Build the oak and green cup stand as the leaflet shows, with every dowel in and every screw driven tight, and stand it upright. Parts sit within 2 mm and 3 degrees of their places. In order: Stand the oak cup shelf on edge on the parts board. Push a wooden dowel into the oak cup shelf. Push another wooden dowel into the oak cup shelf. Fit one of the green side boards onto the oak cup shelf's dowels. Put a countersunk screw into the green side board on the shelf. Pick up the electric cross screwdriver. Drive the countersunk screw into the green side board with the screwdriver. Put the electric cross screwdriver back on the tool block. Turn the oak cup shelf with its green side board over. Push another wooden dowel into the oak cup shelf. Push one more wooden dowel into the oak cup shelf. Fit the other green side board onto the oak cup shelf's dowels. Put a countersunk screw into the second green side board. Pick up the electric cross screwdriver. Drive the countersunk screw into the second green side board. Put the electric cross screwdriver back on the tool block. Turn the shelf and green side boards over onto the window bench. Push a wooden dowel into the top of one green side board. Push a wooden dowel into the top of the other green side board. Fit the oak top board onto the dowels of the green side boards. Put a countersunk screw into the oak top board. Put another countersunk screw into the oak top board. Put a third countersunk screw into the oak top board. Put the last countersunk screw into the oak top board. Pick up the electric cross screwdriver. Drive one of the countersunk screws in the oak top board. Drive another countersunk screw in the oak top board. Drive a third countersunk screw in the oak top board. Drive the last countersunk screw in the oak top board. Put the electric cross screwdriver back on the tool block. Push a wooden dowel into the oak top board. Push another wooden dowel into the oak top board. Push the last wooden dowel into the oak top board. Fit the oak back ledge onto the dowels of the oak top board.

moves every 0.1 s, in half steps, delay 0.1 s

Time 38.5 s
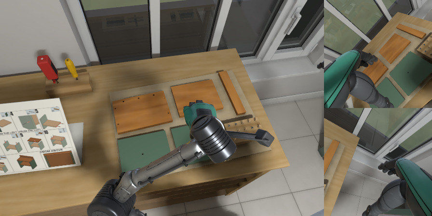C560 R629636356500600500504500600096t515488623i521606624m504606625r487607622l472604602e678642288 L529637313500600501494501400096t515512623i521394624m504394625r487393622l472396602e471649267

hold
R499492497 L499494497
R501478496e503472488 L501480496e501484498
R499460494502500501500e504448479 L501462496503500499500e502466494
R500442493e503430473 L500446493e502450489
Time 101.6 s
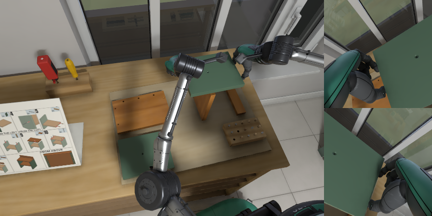C560 R571657384501600501475499597038t513511624i514585625m507544567r490541560l478541555e660625340 L521659375509600503525501403023t514479624i516425625m507456567r490460560l479459554e499652278

R506498499i501500500m500500502r500500502 L492500497t501509501i500493501m500499498r500499499
R506498499m500500503l501499502 L491496496t501490499i500510499m500500501r500499500l500500501
Rt500497500i500502500m500500506r500500502l500500503 L495476497500502500500t501476496i501523496m500500502r500499501
Rt500497500i499503500r500500502l500500502 L505456496502510501500t502465491i503533491m500500501l500500501
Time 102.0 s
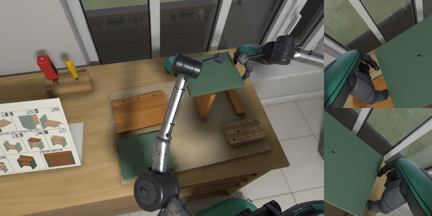C560 R572657384501600501475499597040t515509625i516585625m507544570r491541562l479540556e661626340 L520658374509600503525501403025t515481624i516426626m507456566r490459559l478459554e499652277

Rl500500502 L525462495502528501500t499502501i499498501m500500508r500501507l501501506
Ri500501500r499500502 L544478491503548502500t499508503i498492503
L557490490506562502500t500503502i500500501m500500505r500501504l500501503
Rr500500502l500499501 L560494489506568502500t500503501i500499501m500500502r500500502l500500501
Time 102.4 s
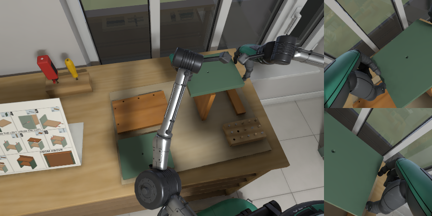C560 R572657384501600501475499597044t515507625i515587625m507544574r490541564l478540559e661626340 L526652373508600503501503400011t515471624i515434625m507457573r490460565l479461559e499649278

L561496487506570502500e509500508
L563496488504570501500i499494501
L554496490504560501500
L530498494503534499500
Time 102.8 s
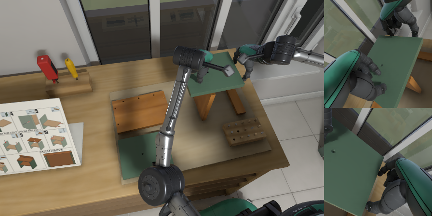C560 R572657384501600501475499597044t515506625i515587625m507544574r490541566l478539559e661626340 L537651371508600502458505410011t515472624i516435626m507457574r490460566l479461559e501649280

L509500497
hold
L498500499500498500500
L490500501500490500500
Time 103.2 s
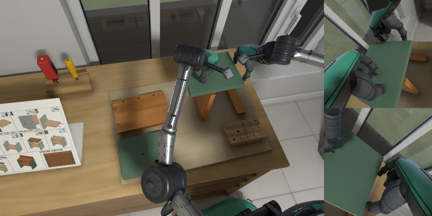C560 R572657384501600501475499597044t515506625i515587625m507544574r490541566l478539559e661626340 L541651370508600502445506417012t515472624i515434625m507457574r490460566l479461559e503649282

L486500503498486499500
L511500498500512500500
R500500500 L538500494504542501500
L540508493504544501500
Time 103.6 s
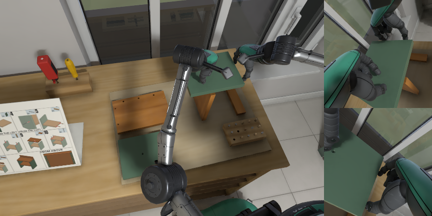C560 R572657384501600501475499597044t515506625i515587625m507544574r490541566l478539559e661626340 L542651370508600502442507419012t515472624i515434625m507457574r490460566l479461559e503649282

R502496501t500502500i500497500 L525516495502528501500
R497476501500498500500t500507500i500492500 L509522497
R489456502502490501500t500511500i500488500 L501520498
R467462507501472503500t500510500i500488500 L498512499
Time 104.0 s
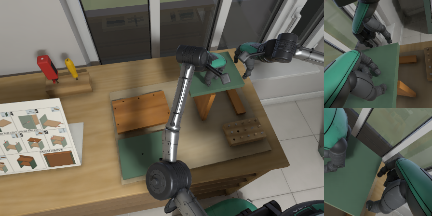C560 R572654384500600501473499596037t515510625i515582625m507544574r490541566l478539559e661625340 L547655369508600502428507431012t515472624i515434625m507457574r490460566l479461559e506650283

R446480513499452504500t500509500i500488500 L500508500
R432494520501440506500t500509500i500495500
R425500523501434506500t500509500i500495500
R423502523500430507500t500502499i500495499 Lt501502501
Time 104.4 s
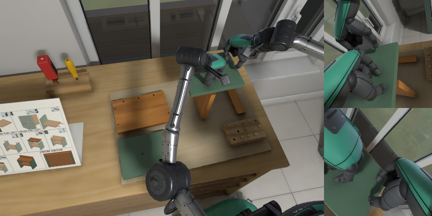C560 R561650387498600501442498581019t515522625i515570626m507544574r490541566l478539559e656625340 L547655369508600502428507431011t515471624i515434625m507457574r490460566l479461559e506651283

R423502523502430508500t501512497i502482496m500500498r500500498l501500498 Lt500503501
R424500522502432508500t500501500i500499500m499500500r500499500l501500500
R429502520502436508500t501512498i501491498m500500499r500500499l500500499
R447512515501454506500t500497501i499508502m500500501r500500502l500500501
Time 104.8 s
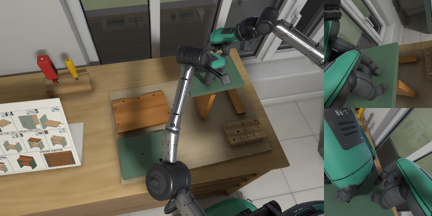C560 R545650391494600499410495544008t515529623i516561624m506544573r490540565l479539559e641629341 L547655369508600502428507430012t515472624i515434625m507457574r490460566l479461559e506651283

R470522509501474506500
R488524504501488503500
R499524502 L502510501t500503500
R500522500e511506502 L500516500
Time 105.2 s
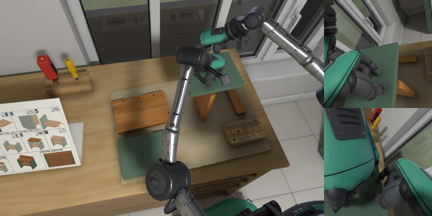C560 R539654392492600498404493527011t515528624i515566625m507544574r490540566l479539559e629630339 L547655369508600502428507431012t515472624i515434625m507457574r490460566l479461559e506651283

R499528502 L497526501
R498534503t500498501 L496532502t502503501
R498540503t500497502 L498536503
R498546503t501496502 L498542506498500499500t503504502
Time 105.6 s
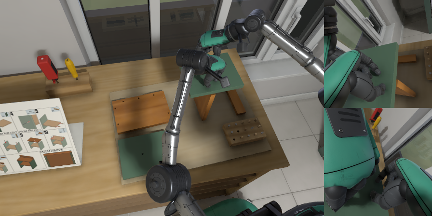C560 R539655392491600498404492527010t514530623i515566625m507544574r490540566l479539559e630631339 L547657368508600503428508431011t513471623i515434625m507457574r490460566l479461559e506652283

R497552505 L498548506t504505502
R496556507t502494502 L498552506
R495560508t503493502 L497556508t505506502
Rt504491503 Lt506507502
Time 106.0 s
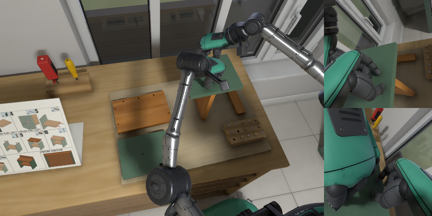C560 R539657391491600499404492527008t512532623i515566625m507544574r490540566l479539559e631632339 L547659368507600503428508431010t511470623i515434625m507457574r490460566l479461559e505654282

Rt505490503 Lt507509503
Rt506489504 L497550512t508510503
Rt507488504 Lt509511504
Rt508487504
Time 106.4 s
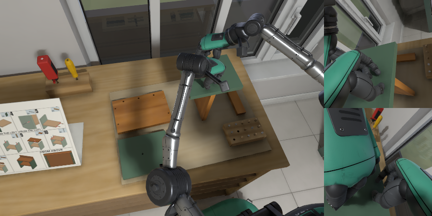C560 R540658391491600499404492527007t512532623i515566625m507544574r490540566l479539559e631633339 L547659367507600504428508431009t512469623i515434625m507457574r490460566l479461559e505654282

Rt508486503 Lt510512504
R495550508t509485503 L499546509t510514503
R497540505t509484503 L500536507t510514503
R498530503t510484503 L499528504t510515503
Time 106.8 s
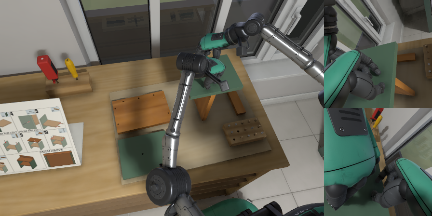C560 R539658391491600499404492527008t513531624i515566625m507544574r490540566l479539559e631632339 L547659368507600503428507431009t513469623i515434625m507457574r490460566l479461559e505654282

R500518500t510483503 L500518500t510516503
R501514498t509483503 L499502494t510516503
Rt508483502 L498480492
Rt504486501 L490464482t503510501
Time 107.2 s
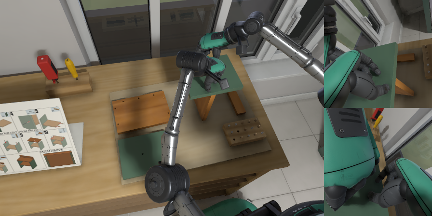C560 R539657392492600498404493527015t519525626i515566625m507544574r490540566l479539559e632632340 L547658367507600501428506431020t523480626i515434625m507457574r490460566l479461559e505654282

Rt503490500 L479456467t495495499
Rt503495500 L466464449t492490498
Rt502500500 L457470434t493490498
Rt502503500 L464480445t496494498
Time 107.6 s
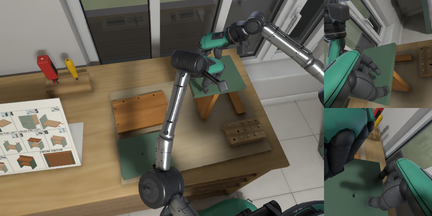C560 R540657391492600498404493527024t518515626i515566625m507544574r490540566l479539559e632632339 L542650359508600503429508430017t518477625i515434625m507457574r490460566l479461559e501653279

Rt501506500 L482492474t498497499
Rt501507499
Rt500506499 L501502503
Rt499505499
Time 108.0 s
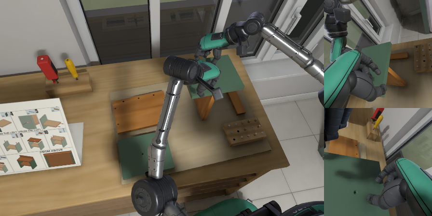C560 R540657391492600498404493527017t519522625i515566625m507544574r490540566l479539559e632632339 L538648354509600502429508430013t515473624i515434625m507457574r490460566l479461559e497654275

Rt497504500 Lt500501501i499497501m500500501
Rt496504500 Lt500510502i500487502m499501511r500501505l500501501
Rt495503500 Lt500524502i501477502m498487534r499497528l501503516
Rt494503500 Lt500531500i504469499m497457547r496470551l499488540
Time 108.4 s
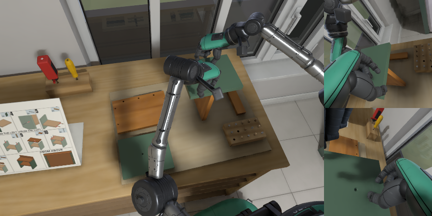C560 R540657391492600498404493527013t519527625i515566625m507544574r490540566l479539559e632632340 L538648353508600502429508430022t515479626i515426627m506458582r490461569l479461560e497654275

Rt494502500 Lt500529497i504476498m498446537r495438548l494455546
Rt494501500 Li505484497m500455516r498443526l492434525
Rt494500499 Li503493498m500477501r501462504l495452505
Rt494500499 Lm500487499r502485498l499475493
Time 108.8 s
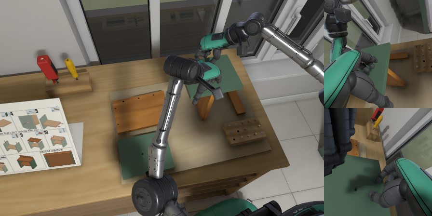C560 R540657391492600498404493527011t517529625i515566625m507544574r490540566l479539559e632632340 L538648353508600502429508430096t515511624i520396625m504403626r486403623l473410608e497654275

Rt494500500 Ll500492496
Rt494499500
hold
Rt495498500 L500504500503502502500t500493501i500501500m500505500r500503500l500503502e493498493
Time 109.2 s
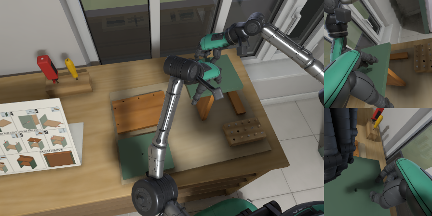C560 R540657391492600497404493527011t515529624i515566625m507544574r490540566l479539559e632633340 L538648353508600502429508430096t515512623i521398625m504394625r488394622l472396603e497654275

R499514504 L503510495519506508500t500487501i500507500m500510500r500509500l500507504
L508514488533512515500t500485501i500509500m500513501r500512500l500509504
L511520483541514517500t500488500i500507499m500513500r500512500l500509504
L511520483543514519500t500495500i500508499m500511500r500512500l500508503
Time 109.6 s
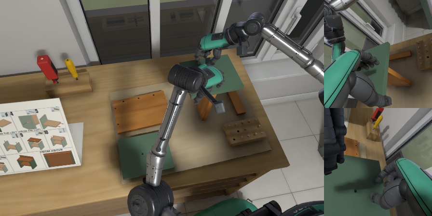C560 R540657391492600497404493527012t514528624i515566625m507544574r490540566l479539559e632632340 L539649352502598518424513436077t515498624i521407626m504405625r488404622l472404607e494656271

L508522484543514519500t500495500i500503500m500505500r500505500l500507502
Rt498499501 L510522485543516519500i500504500m500504500r500505500
L510522485541516517500t500494500i500501500m500501500
Rt499498501 L509524487541514517500t501487500i500506500m500503500
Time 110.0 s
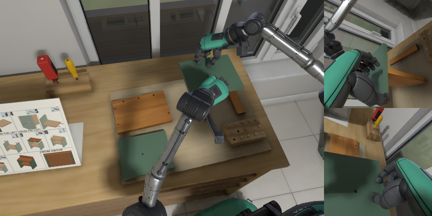C560 R540657391492600498404493527012t513528624i515566625m507544574r490540566l479539559e632632340 L541653349492587549416520451065t515492624i521412626m504414625r488413622l472412609e490665261

L509530489541514517500t500499500i500501500m500501500
L512536493543514519500t500504500i500501500
Rt499498500 L511540498543516519500
L512544500543516519500
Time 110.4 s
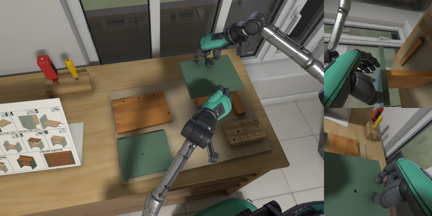C560 R540657391492600498404493527012t514528625i515566625m507544574r490540566l479539559e632632340 L544658348488566574408522466060t515490625i521415626m504415625r488414622l472413609e488673248

Rt500497500 L512548503541514517500
L514554507541514517500
L514556507543514519500
R499514502 L515558510543516519500
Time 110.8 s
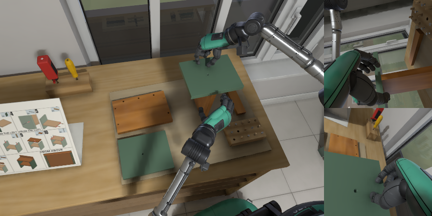C560 R540657391492600498404493527012t514528624i515566625m507544574r490540566l479539559e632632340 L546666348489543590404518480062t515492624i521415626m504415625r488414622l472413609e489679235

Rt500497501 L515556510543516519500
L513554513541514517500
L508550517537508517500
L502542523533502515500
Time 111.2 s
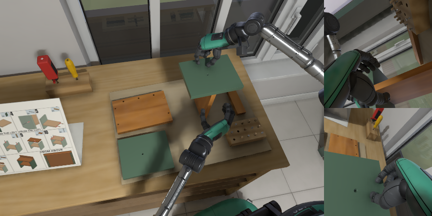C560 R539657391492600498404493527011t514528624i515566625m507544574r490540566l479539559e632632340 L550677351496509600400507496062t515492624i521415626m504415625r488414622l472413609e487678229

L503528528524494511500
Rt500496501 L504516534516488508500
L512510537507482504500e633660480
Rt500496502 L497504541503474502500e671658480
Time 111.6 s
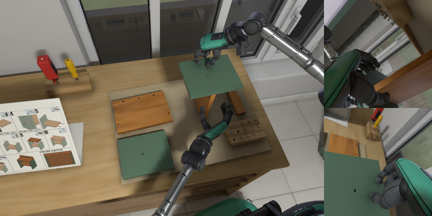C560 R539657391492600498404493527011t515528624i515566625m507544574r490540566l479539559e632632340 L551682357491492599400500491062t515492624i521415626m504415625r488414622l472413609e488678233

Rt500495502 L480510537497470501500e651610489
L486508522497480501500
L493504507498492499500
hold
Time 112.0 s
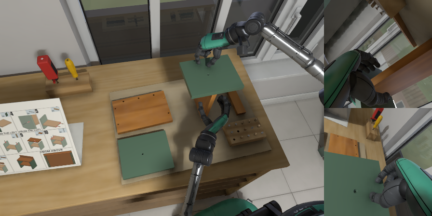C560 R540657391491600498404492527012t514527625i515566625m507544574r490540566l479539559e632632339 L549682363476493597403499476062t515492624i521415626m504415625r488414622l472413609e514701231

Rt501496500
hold
hold
L501500503
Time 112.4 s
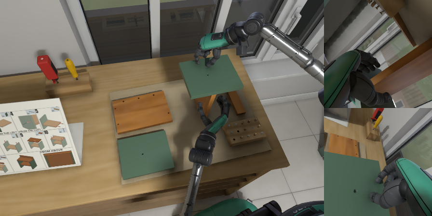C560 R539657391492600498404493527012t514527624i515566625m507544574r490540566l479539559e632632339 L549682362476493597403500476062t515492624i521415626m504415625r488414622l472413609e515701231

L499502504
hold
Rt501496501
hold
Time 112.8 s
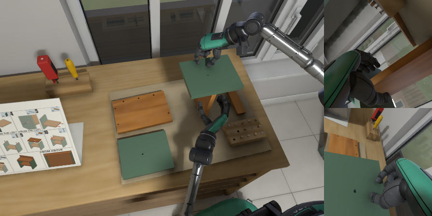C560 R539657391492600498404493527013t515527624i515566625m507544574r490540566l479539559e632632339 L549682363476493597403500476062t515492624i521415626m504415625r488414622l472413609e515701232

hold
Rt501496501
hold
L499500504t500497500i500503500m500503500r500503500l500504500
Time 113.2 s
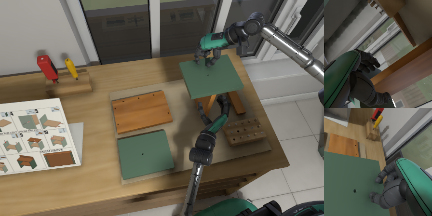C560 R539657391492600498404493527012t515527624i515566625m507544574r490540566l479539559e632632339 L549683363476493597403500476062t515492624i521415626m504415625r488414622l472413609e515701232

L496500517t500491500i500509500m500509500r500509500l500510500
L492498531t500488500i500512500m500512500r500512500l500512500
Rt501495501 L490498537t500489500i500512500m500511500r500511500l500505500
L490498537t500497500i500505500m500505500r500505500l500505500
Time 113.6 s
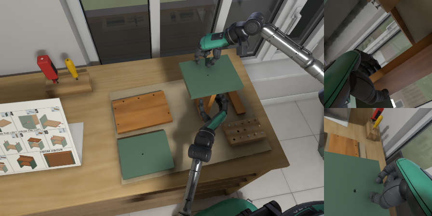C560 R539657391492600498404493527012t515528624i515566625m507544574r490540566l479539559e632632339 L548682367476493597403500476043t515483625i521424626m504425625r488424622l472423609e514700235

L490500537t500497500i500503500m500503500r500503500
L490500537t500501500m500501500
L490498537t500495499i500504499m500502499
L491498532t500498500i500501500m500501500
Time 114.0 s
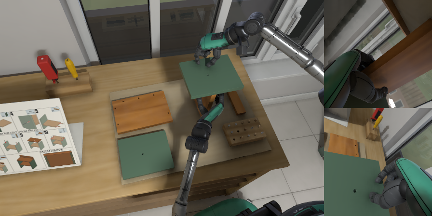C560 R539657391492600498404493527012t515527624i515566625m507544574r490540566l479539559e632632339 L546682374476493597403500476036t515479625i521429626m504429625r488429622l472427609e511697242

L494500520t500496500i500502500
Lt500493499i500503500m500502500
L499500502t499500500i500499500m500499500
Lt500498500i500503500m500503500r500504500l501504500
